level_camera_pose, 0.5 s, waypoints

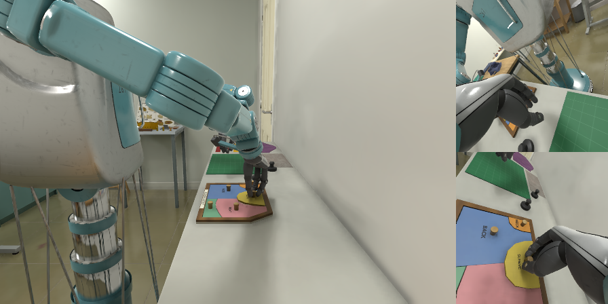R 71 286 726, -10 99 -5, 63 10 77, 8, tips 15 35 124, 22 59 125, 4 58 125. L -2 210 986, 0 100 0, 55 0 83, 24, tips 15 -28 125, 21 -66 126, 4 -66 126. Base. Camera 319, 0 22 98, 100 1 0
R518571432490599495563510577008t500500500i500500500m500500500 L499553496500600500555500583024t500500500i500500500m500500500 B500500500

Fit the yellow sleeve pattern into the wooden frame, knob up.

R518572432493600496563508577005t500502499i500499500m500499500
